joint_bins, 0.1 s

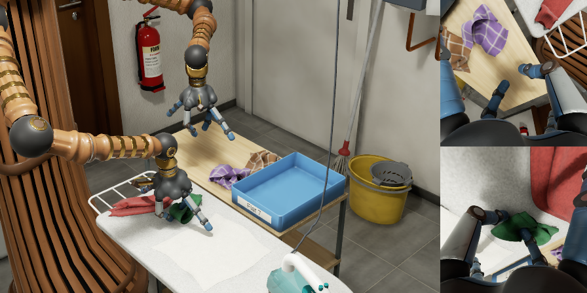R joints 37 67 -116 97 67 -61 -11, 586 -63 902, -2 16 -99, 18 97 15, 39, tips 0 -28 178, 146 0 158, 1 31 178, -146 0 158. L joints 66 68 -110 126 60 -89 146, 496 242 1038, 0 0 -100, -15 -99 0, 34, tips 0 27 179, 146 0 157, 0 -27 179, -146 0 158. Torso joints 559. Base. Camera 1538 -1377 2124, -44 74 -52, 87 50 -2

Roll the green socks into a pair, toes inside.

130 127 128 129 127 130 128 48 128 128 128 128 128 128 128 128 128 128 128 128 128 128 128 128 128 128 128 45 128 128 128 128 128 128 128 128 128 128 128 128 128 128 128 128
